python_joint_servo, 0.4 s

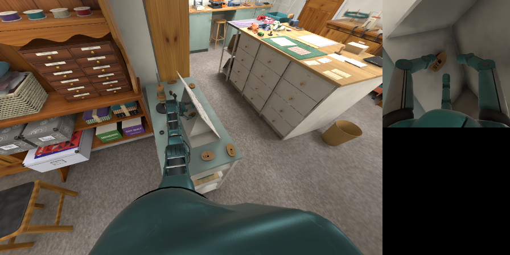R joints 16 43 60 -5 -62 108, 675 -279 838, 16 -75 -65, -78 -49 38, 50, tips 0 -33 153, 28 16 152, -29 16 152. Torso joints 575. Base. Head -24 52. Camera 99 -31 1462, 56 -25 -79, -41 -91 0
arm.servo_j([0.274, 0.758, 1.053, -0.087, -1.078, 1.884])
arm.gripper.move(0.050)
arm.move_thumb(0.000, -0.033, 0.153)
arm.move_index(0.028, 0.016, 0.152)
arm.move_middle(-0.029, 0.016, 0.152)
torso.move(0.575)
base.move(0.000, 0.000, 0.000)
head.move(-0.421, 0.910)

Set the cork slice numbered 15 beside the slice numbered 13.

arm.servo_j([0.311, 0.735, 0.990, -0.032, -0.965, 1.758])
arm.move_index(0.028, 0.017, 0.152)
arm.move_middle(-0.029, 0.017, 0.152)
